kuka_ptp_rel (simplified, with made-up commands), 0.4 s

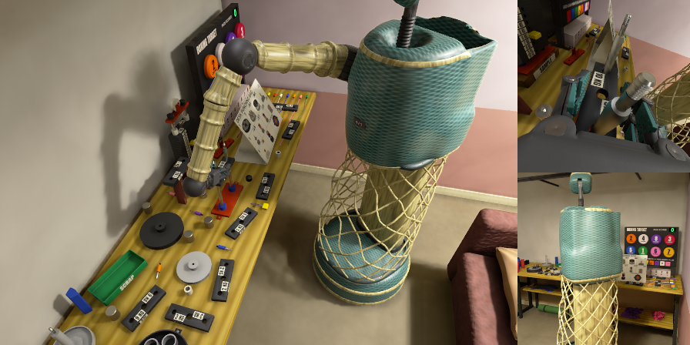R joints 114 0 5 84 -36 -90 -15, 668 -312 215, -69 -57 -45, -64 77 1, 56. Torso joints 746. Base. Camera 1043 709 1194, -35 -64 -69, -84 54 -7

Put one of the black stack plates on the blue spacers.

PTP_REL {A1 -4.59, A2 -0.47, A3 -0.53, A4 -2.88, A5 0.15, A6 1.70, A7 0.58}
GRIP(45.7)
